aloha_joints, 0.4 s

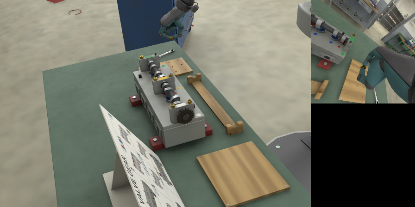R joints 29 88 36 11 -52 -21, 610 -265 165, -1 -2 -100, 97 -22 0, 0, tips 18 36 104, 19 59 104, 7 33 70, -8 28 64, -17 31 56. Torso joints 711. Base. Camera 1052 1185 850, -19 -81 -55, -95 30 -12
[0.509, 1.532, 0.036, 0.197, -0.915, -0.359, 0.00, 0.018, 0.036, 0.104, 0.019, 0.059, 0.104, 0.007, 0.033, 0.070, -0.008, 0.028, 0.064, -0.017, 0.031, 0.056, 0.711, 0.000, 0.000, 0.000]

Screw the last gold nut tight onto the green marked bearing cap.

[0.499, 1.559, 0.074, 0.385, -1.037, -0.688, 0.00, 0.019, 0.039, 0.102, 0.020, 0.053, 0.101, 0.007, 0.032, 0.070, -0.008, 0.028, 0.063, -0.016, 0.031, 0.057, 0.711, 0.000, 0.000, 0.000]
